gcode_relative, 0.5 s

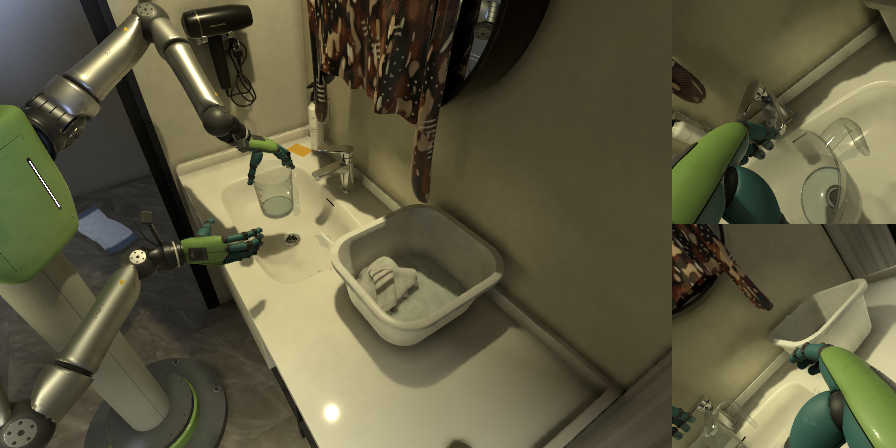R 479 143 1028, 26 94 -23, 97 -25 6, 96, tips 15 -23 118, 21 116 118, 4 117 120, -13 116 116, -28 114 95. L 500 386 1015, 2 2 -100, -75 -66 -3, 96, tips 16 18 121, 21 -115 120, 4 -110 124, -12 -104 123, -28 -99 105. Camera 827 -497 1653, -11 73 -67, 99 14 -2

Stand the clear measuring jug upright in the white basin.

T1 G91 G1 X-4.7 Y-81.9 Z14.1 A-6.0 B-0.7 C4.9 S95.9
T2 G91 G1 X-23.7 Y63.2 Z-79.5 A-0.7 B1.0 C-6.1 S96.0
